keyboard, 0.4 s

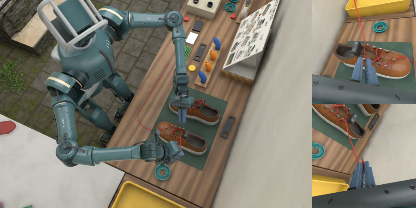R 79 1094 277, 60 78 15, 70 -61 37, 5. L 109 1240 492, 3 65 -76, -84 42 33, 8. Base. Camera 1392, -2 90 43, 100 2 0

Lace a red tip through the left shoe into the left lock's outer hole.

R> a4 r30 s29 k8 q2 l1 x4
